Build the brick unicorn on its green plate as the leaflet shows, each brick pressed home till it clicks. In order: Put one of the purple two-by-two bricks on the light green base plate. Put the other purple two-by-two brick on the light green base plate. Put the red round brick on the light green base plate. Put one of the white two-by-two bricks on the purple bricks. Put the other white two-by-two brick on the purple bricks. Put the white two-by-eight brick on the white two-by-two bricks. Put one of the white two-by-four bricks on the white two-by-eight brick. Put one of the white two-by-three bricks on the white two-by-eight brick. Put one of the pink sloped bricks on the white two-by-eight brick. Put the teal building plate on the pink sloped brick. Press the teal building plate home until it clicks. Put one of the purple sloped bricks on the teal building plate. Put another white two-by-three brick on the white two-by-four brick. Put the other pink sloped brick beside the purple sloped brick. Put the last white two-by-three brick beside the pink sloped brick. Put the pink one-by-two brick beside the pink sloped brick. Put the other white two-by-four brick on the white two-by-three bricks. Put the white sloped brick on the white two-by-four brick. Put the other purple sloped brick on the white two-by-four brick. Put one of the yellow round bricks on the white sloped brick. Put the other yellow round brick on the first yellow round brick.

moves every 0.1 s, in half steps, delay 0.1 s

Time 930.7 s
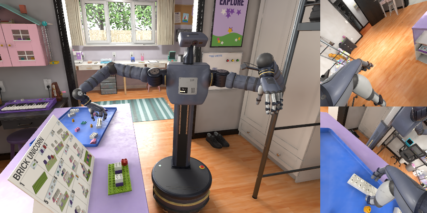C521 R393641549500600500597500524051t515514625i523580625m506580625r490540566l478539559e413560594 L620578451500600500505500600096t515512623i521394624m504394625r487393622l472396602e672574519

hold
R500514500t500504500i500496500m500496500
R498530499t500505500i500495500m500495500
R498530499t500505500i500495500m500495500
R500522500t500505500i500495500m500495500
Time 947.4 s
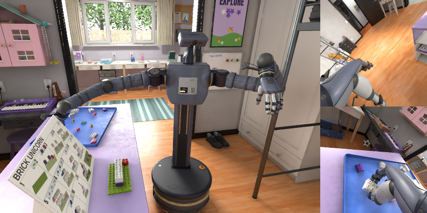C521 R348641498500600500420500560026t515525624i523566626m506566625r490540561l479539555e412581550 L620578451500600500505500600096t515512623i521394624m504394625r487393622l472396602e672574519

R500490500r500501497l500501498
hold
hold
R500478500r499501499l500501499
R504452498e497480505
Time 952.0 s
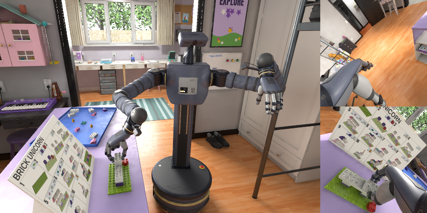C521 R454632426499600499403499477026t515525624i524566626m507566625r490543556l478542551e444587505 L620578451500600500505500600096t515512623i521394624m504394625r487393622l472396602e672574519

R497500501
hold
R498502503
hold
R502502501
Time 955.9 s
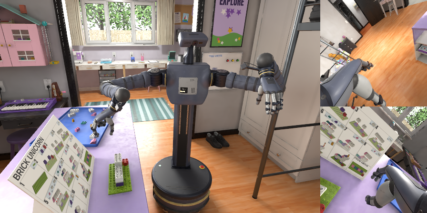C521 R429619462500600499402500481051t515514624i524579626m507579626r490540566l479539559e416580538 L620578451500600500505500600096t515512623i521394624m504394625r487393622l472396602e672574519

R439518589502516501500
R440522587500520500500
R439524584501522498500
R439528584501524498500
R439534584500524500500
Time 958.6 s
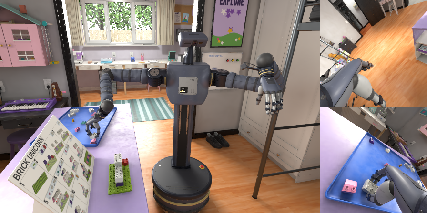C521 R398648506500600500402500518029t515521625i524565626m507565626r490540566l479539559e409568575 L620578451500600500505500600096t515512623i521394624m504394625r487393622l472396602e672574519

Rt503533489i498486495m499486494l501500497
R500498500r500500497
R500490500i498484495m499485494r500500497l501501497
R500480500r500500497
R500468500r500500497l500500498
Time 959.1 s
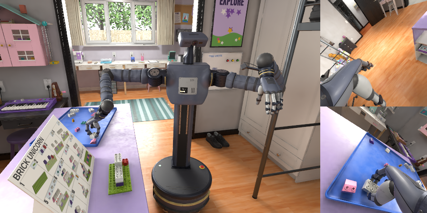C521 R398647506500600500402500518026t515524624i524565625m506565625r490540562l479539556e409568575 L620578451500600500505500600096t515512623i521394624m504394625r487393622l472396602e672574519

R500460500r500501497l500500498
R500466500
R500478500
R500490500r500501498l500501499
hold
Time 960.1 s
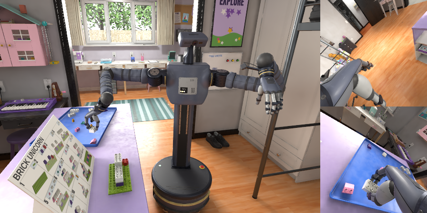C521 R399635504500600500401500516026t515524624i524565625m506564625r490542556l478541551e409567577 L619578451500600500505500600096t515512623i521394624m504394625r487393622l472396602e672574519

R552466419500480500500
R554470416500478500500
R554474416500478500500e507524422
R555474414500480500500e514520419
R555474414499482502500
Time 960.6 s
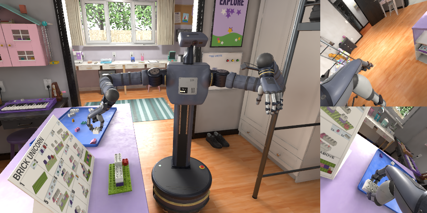C521 R413626482500600500400500496026t515524624i524565625m506564625r490542556l478541551e410575559 L619578451500600500505500600096t515512623i521394624m504394625r487393622l472396602e672574519

R557480415500482500500
R555482414498484499500
R555484414498486499500
R558486413500490500500
R558490413499492502500
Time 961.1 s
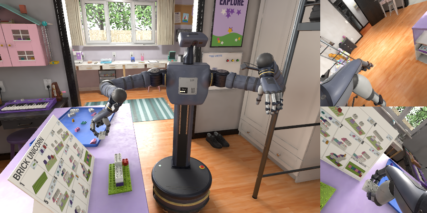C521 R428620458501600500402501480026t515524624i524565625m506564625r490542556l478541551e418581535 L619578451500600500505500600096t515512623i521394624m504394625r487393622l472396602e672574519

R556494412497494501500
R556496412498496499500
R556498412e568490423
R558500413499498502500t502531490m500485494r500501500
R558506413
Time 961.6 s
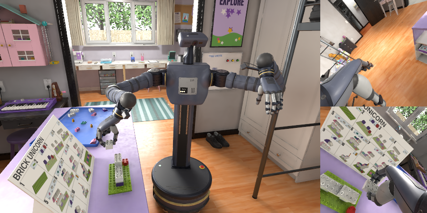C521 R444618433501600501403501476026t515524624i524565625m506564625r490542556l478541551e434581512 L619578451500600500505500600096t515512623i521394624m504394625r487393622l472396602e672574519

R554516416497498501500
R541534436
R526548460
R510546480
R502532494
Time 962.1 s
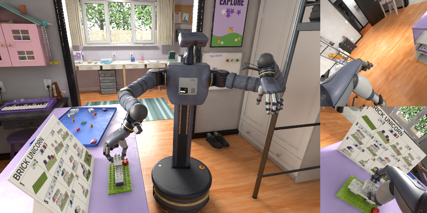C521 R456623415500600500403500474026t514524624i524565625m506565626r490543556l478541551e455582497 L620578451500600500505500600096t515512623i521394624m504394625r487393622l472396602e672574519

R500520500
R500512500
R500506500
hold
R499500502
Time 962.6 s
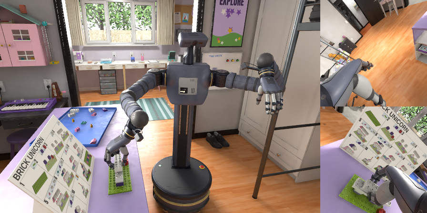C521 R457630413500600500403500474026t514524624i524565625m506565626r490543556l478541551e456584497 L620578451500600500505500600096t515512623i521394624m504394625r487393622l472396602e672574519

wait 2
R500500500
hold
R498502503500502500500
R498504506
R498506506500502500500
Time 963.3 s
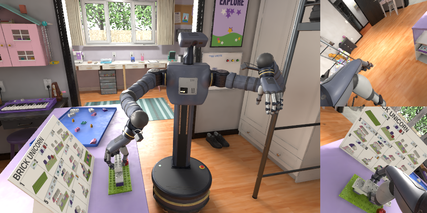C521 R456631413500600499403500475026t514524624i524565625m506565626r490543556l478541551e456585497 L620578451500600500505500600096t515512623i521394624m504394625r487393622l472396602e672574519

R498506506
R498504506
hold
R497502501t504531489
R498502499
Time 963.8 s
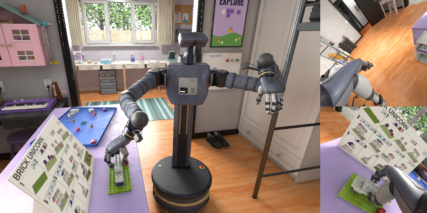C521 R456632415500600499403500476026t514524624i524565625m506565626r490543556l478541551e455586498 L620578451500600500505500600096t515512623i521394624m504394625r487393622l472396602e672574519

hold
R502502497
R503502499
R503502502
hold
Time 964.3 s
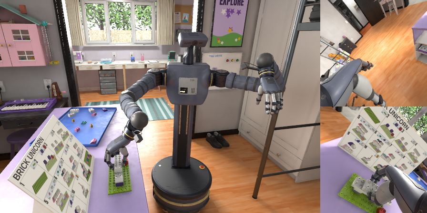C521 R456632414500600499403500476026t515524624i524565625m506565626r490543556l478541551e455586498 L620578451500600500505500600096t515512623i521394624m504394625r487393622l472396602e672574519

R500506500
R498512499
R498520499
R498526499
R498530499
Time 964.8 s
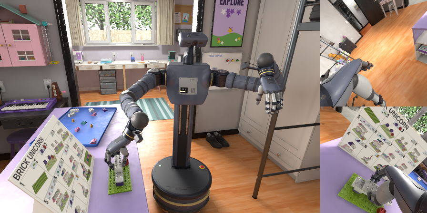C521 R456632415500600499403500476025t515524624i524565625m506564625r490543556l478541551e455586498 L620578451500600500505500600096t515512623i521394624m504394625r487393622l472396602e672574519

hold
R498522499
R498512499
R498502499
R498500499e499490497
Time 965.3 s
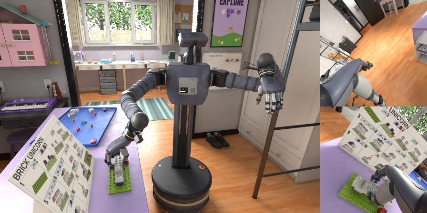C521 R456633415500600499403500476025t515524624i524564625m506564625r490543556l478541551e455587498 L620578451500600500505500600096t515512623i521394624m504394625r487393622l472396602e672574519

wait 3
R500500500t502523493i498488496m499488495
R500498500t501508499i499496499m500496499
Rt500499500i500501500m500501500
Rt500498500i500502500m500502500
R500496500t500498500i500503500m500503500
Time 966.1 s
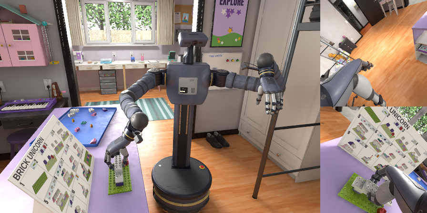C521 R456633414500600500403500476028t515522624i524565626m506565626r490543556l478541551e455585498 L620578451500600500505500600096t515512623i521394624m504394625r487393622l472396602e672574519

R500492500t500497500i500504500m500504500
R499474502t500490500i500512500m500513500r500498503l500500503
R496456507t501493500i500511500r500497504l500499503
R485446531500502500500r500498506l501498506
R470448559
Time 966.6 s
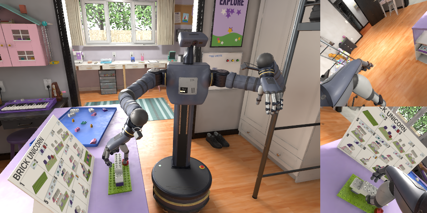C521 R456627415500600499403500476049t515514624i524577626m506578626r490541559l478541553e454583498 L620578451500600500505500600096t515512623i521394624m504394625r487393622l472396602e672574519

R458466580500502500500t500501500r500499503l500500503
R452484593501504498500r500500502l500500502
R450496596503504499500r500500502e419500572
R450498596r500500502
R452498597503504499500r500500502l501500501
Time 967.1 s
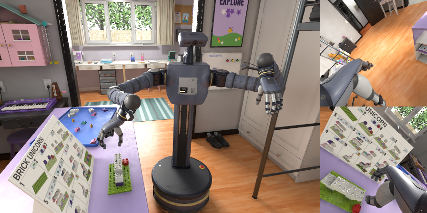C521 R445619436500600499402500479051t515514624i524579626m506580626r490540564l478539559e433582514 L619578451500600500505500600096t515512623i521394624m504394625r487393622l472396602e672574519

R452500597501504498500
R450500596
R450500596503504499500
R452500597503506499500
R452500597500506500500
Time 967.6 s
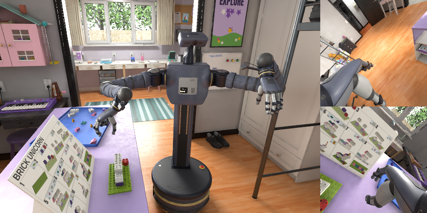C521 R432619463500600499402500481051t515514624i524579626m506580626r490540566l479539560e417581538 L619578451500600500505500600096t515512623i521394624m504394625r487393622l472396602e672574519

R452500597500508500500
R451500595503512499500
R451502595503518499500
R451504595501522498500
R451506595500526500500
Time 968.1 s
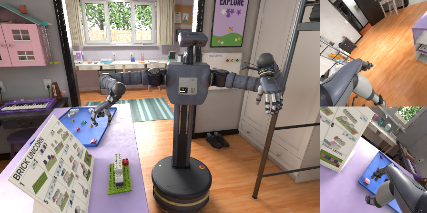C521 R419619490500600500400500492051t515514624i524579626m506580626r490540566l479539560e409573565 L619578451500600500505500600096t515512623i521394624m504394625r487393622l472396602e672574519

R453506596502530501500
R455506592503534499500e509466579
R456508588501536498500e513476572
R458508580500536500500e516476557
R462508575502536501500e515478547
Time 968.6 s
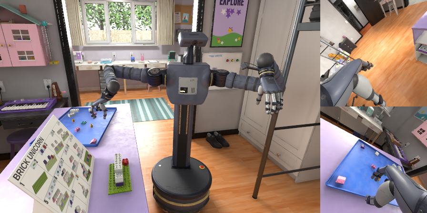C521 R406621516500600500402500522051t515514624i524579626m506580626r490540566l479539560e411562589 L620578451500600500505500600096t515512623i521394624m504394625r487393622l472396602e672574519

R465508570502538501500
R466508564500538500500
R467510562501536498500
R468510561500536500500
R471508560500538500500
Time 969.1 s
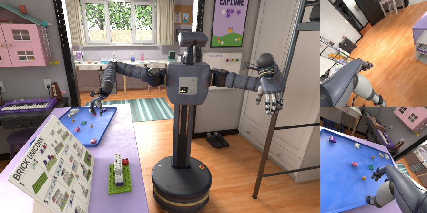C521 R396623535500600500416500554051t515514624i524579626m506580626r490540566l479539560e416557600 L620578451500600500505500600096t515512623i521394624m504394625r487393622l472396602e672574519

R472508558502538501500
R470508559502536501500
R470508559500536500500
R470510559500536500500
R470510559500536500500e510500518
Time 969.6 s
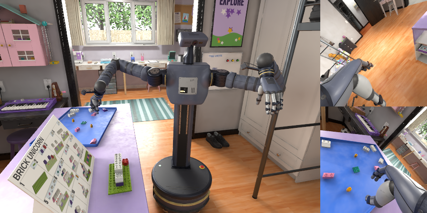C521 R388626552500600500441500580051t515514624i524579626m506580626r490540566l479539560e419553607 L620578451500600500505500600096t515512623i521394624m504394625r487393622l472396602e672574519

R471508560500538500500e508506517
R471508560500538500500
R470508559500536500500
R471508557502536501500
R471510557502536501500
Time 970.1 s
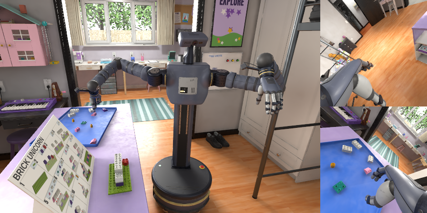C521 R380628569500600499473501596051t515514624i524579626m506580626r490540566l479539560e422553611 L620578451500600500505500600096t515512623i521394624m504394625r487393622l472396602e672574519

R470512559501536498500
R470518559500538500500
R472524558500536500500
R476532549500530500500
R481538538502524501500
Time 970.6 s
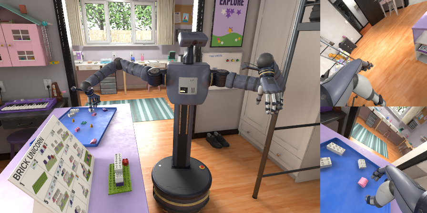C521 R372632584500600500505500600051t515514624i524579626m506580626r490540566l479539560e422555612 L620578451500600500505500600096t515512623i521394624m504394625r487393622l472396602e672574519

R490534520502512501500
R496526507500504500500
R501516503e497510498
R502510501e499510502
hold
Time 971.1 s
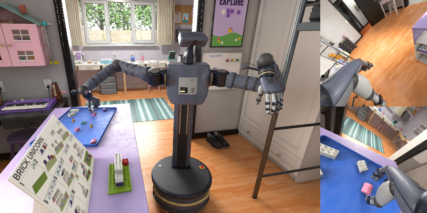C521 R369641591500600500520500598051t515514624i524579626m506580626r490540566l479539560e420558610 L620578451500600500505500600096t515512623i521394624m504394625r487393622l472396602e672574519

hold
hold
R501516498t500505500i500495500m500494500
R501532498
R498530499t500505500i500495500m500494500
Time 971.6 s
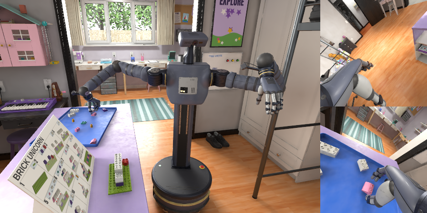C521 R369643591500600500520500598048t515515624i524578626m506578626r490540566l479539560e420559610 L620578451500600500505500600096t515512623i521394624m504394625r487393622l472396602e672574519

R499520502t500504500i500494500m500494500
R500510500t500504500i500494500m500494500
Rt500504500i500494500m500494500
Rt500504500i500494500m500494500
R500500500t500504500i500494500m500494500
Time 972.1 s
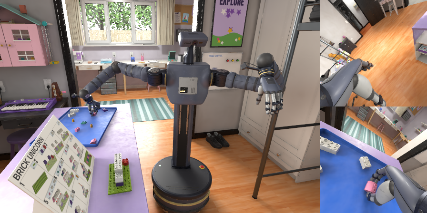C521 R369648590500600500520500598031t515522624i524569626m506568626r490540566l479539560e418560608 L620578451500600500505500600096t515512623i521394624m504394625r487393622l472396602e672574519

Rt500502499i500499499m500498499
Rt500512497i499496498m500495497r500501498l500500499
Rt501522494i499491497m499491496r500500497l500500497
Rt502527492i498488497m499488495r500500497
R500492500r500500497l501500497
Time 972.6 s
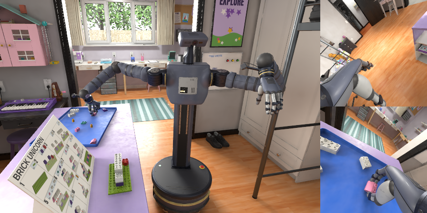C521 R369648591500600500520500598026t515524624i524566625m506566625r490540564l479540558e418560608 L620578451500600500505500600096t515512623i521394624m504394625r487393622l472396602e672574519

R500480500i498487496m500487495r500500497
R502468501r500500497l500500498
R502460501r500500497l500500498
R502466501
R500478500r500501497l500501498
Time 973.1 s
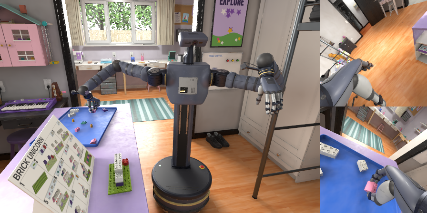C521 R369641591500600500520500598026t515525624i523566625m507565625r490540559l479540554e420558610 L620578451500600500505500600096t515512623i521394624m504394625r487393622l472396602e672574519

R500490500
hold
Rr500501499l500501498
hold
R500496500500498500500
R504484490500494500500r499501499
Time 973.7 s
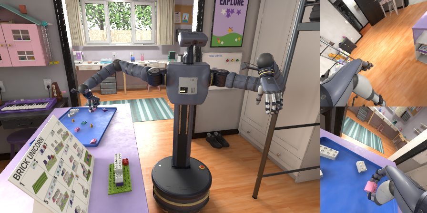C521 R369639590500600500520500598026t515525624i523566625m507565625r490541557l478541551e420557611 L620578451500600500505500600096t515512623i521394624m504394625r487393622l472396602e672574519

R510474478500488500500
R520472461500476500500
R527476446500468500500e504496505
R530482438500464500500
R530486438500464500500
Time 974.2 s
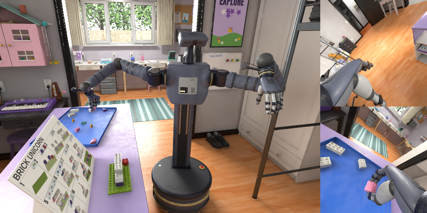C521 R373633582500600500502500600026t515525624i523566625m507565625r490542556l478542551e422555612 L620578451500600500505500600096t515512623i521394624m504394625r487393622l472396602e672574519

R532488439500464500500
R531490437500462500500
R531490437500462500500
R531490437500464500500
R531490437501464498500
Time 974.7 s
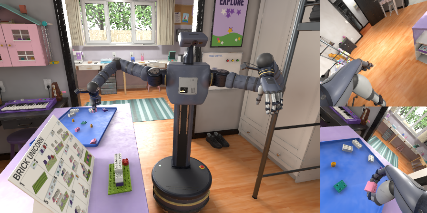C521 R382629565499600500467500594026t515525624i523566625m507565625r490542556l478542551e420554609 L620578451500600500505500600096t515512623i521394624m504394625r487393622l472396602e672574519

R531492437501462498500
R530490438498462499500
R532490439498464499500e489516481
R532490439500464500500
R531490437500462500500
